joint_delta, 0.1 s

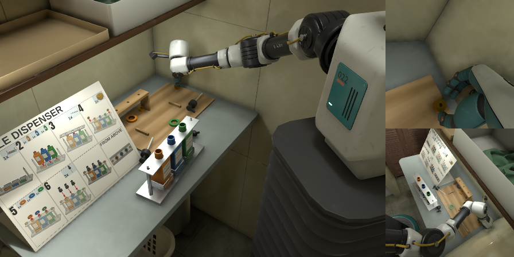R joints 0 58 53 24 -64 88, 233 -796 46, 0 0 -100, -26 -96 0, 30, tips 15 24 124, 24 69 125, 6 69 125, -10 40 66, -21 39 60. Torso joints 449. Base. Camera 496 440 808, -20 -75 -63, -97 26 0

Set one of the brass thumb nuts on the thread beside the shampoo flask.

R525481469477514489499t500500500i500500500m501500500r500500499l501500500 B500500500
